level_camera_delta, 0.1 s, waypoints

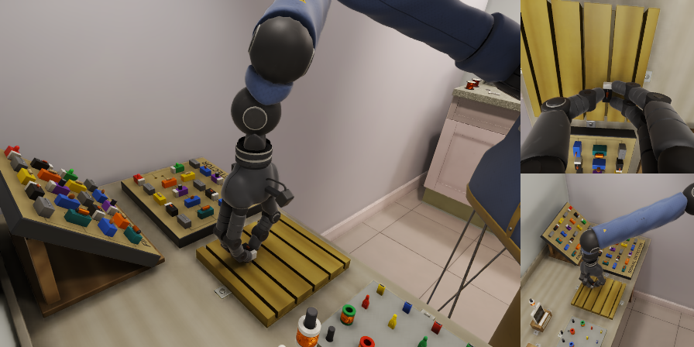R 6 430 515, 0 100 1, -74 1 -67, 9, tips 0 -16 175, 15 16 177, -15 15 178. Base. Camera 1261, 3 47 88, 100 -7 0

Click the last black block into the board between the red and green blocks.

R500474500499500501491t500536477i500470485m500469484 B500500500
